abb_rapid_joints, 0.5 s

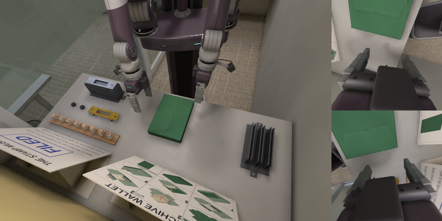R joints 1 26 6 123 24 12 -96, 446 -178 143, 25 8 -97, 92 -32 21, 94. L joints -18 -3 55 95 10 20 -99, 405 65 136, 20 -12 -97, -93 30 -23, 94. Torso joints 770. Base. Camera 873 -5 722, -54 -11 -83, -3 99 -11
T_ROB_R: MoveAbsJ [1.0,26.5,5.7,123.0,24.1,11.5,-96.0], vmax, fine, tool0;
T_ROB_R: g_MoveTo 94.0;
T_ROB_L: MoveAbsJ [-17.8,-3.4,55.4,95.0,9.7,20.0,-99.5], vmax, fine, tool0;
T_ROB_L: g_MoveTo 93.8;
Set_torso [769.8];
Set_base [0.0,0.0,0.0];

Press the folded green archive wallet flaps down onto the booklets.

T_ROB_R: MoveAbsJ [0.7,20.6,3.2,133.5,1.2,6.0,-74.1], vmax, fine, tool0;
T_ROB_L: MoveAbsJ [-12.2,-5.6,54.2,96.8,-1.5,16.9,-94.8], vmax, fine, tool0;
Set_base [-0.1,0.0,0.0];
